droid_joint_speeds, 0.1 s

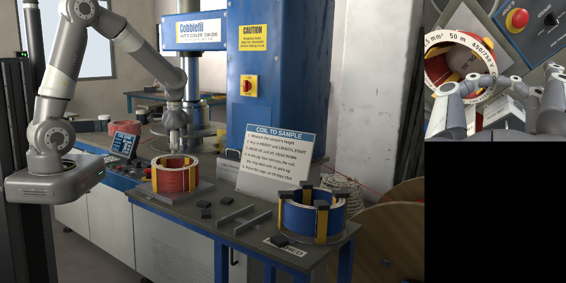R joints -46 12 -1 119 -13 56 -71, 372 317 116, -1 3 -100, -16 99 3, 6, tips 0 -17 158, 30 105 171, 0 12 161, -30 106 170. Torso joints 665. Base. Camera 712 -1057 496, -14 96 -23, 99 14 -1

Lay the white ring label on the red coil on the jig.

[0.01, 0.06, 0.01, 0.06, 0.05, -0.14, 0.03, 1.00, 0.000, 0.000, 0.000, 0.000, 0.000, 0.000, 0.000, 0.000, 0.000, 0.000, 0.000, 0.000, 0.000, 0.000, 0.000, 0.00]
